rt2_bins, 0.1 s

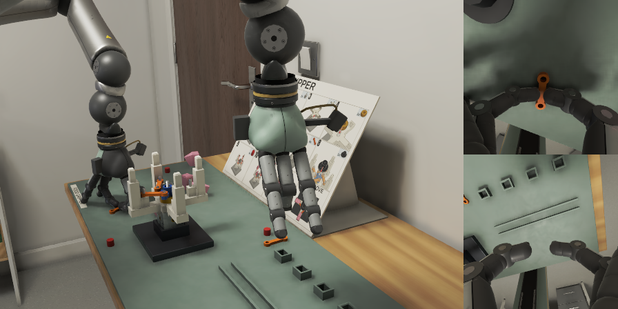R 502 -286 182, 1 0 -100, -26 -97 0, 20, tips 0 -20 129, 23 101 131, 0 18 130, -23 102 129. L 372 191 12, 0 1 -100, 45 -89 -1, 3, tips 0 12 128, 23 -96 135, 0 -8 130, -23 -96 135. Base. Camera 172 -856 479, 40 86 -32, 90 -43 -4

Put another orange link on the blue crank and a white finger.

0 128 128 128 128 128 128 216 128 128 128 128 128 128 128 128 128 128 128 128 129 128 130 128 128 128 255 128 128 128 128 128 128 128 128 128 128 128 128 128 128 128
